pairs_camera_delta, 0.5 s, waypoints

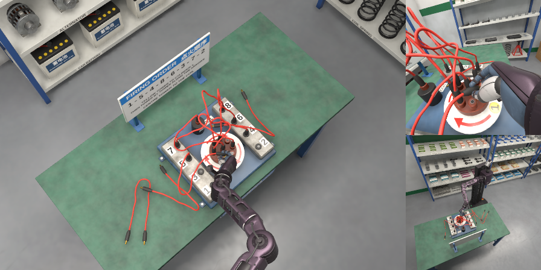R 68 77 1691, -41 -37 83, 85 -48 20, 0, tips 1 39 101, 14 55 105, 5 37 53, -9 36 47, -18 35 43. Base. Camera 1744, 1 -38 -93

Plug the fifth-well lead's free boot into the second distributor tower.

position x=-6 y=+0 z=+9 rotation rx=+6.7 ry=-0.8 rz=+0.4 thumb thumb_x=+7 thumb_y=+12 thumb_z=-5 index index_x=+1 index_y=-13 index_z=-5 middle middle_x=+0 middle_y=+0 middle_z=+0 ring ring_x=+0 ring_y=+0 ring_z=+0 little little_x=+0 little_y=+0 little_z=+0 | base forward=+0 left=+0 turn_left=+0.0
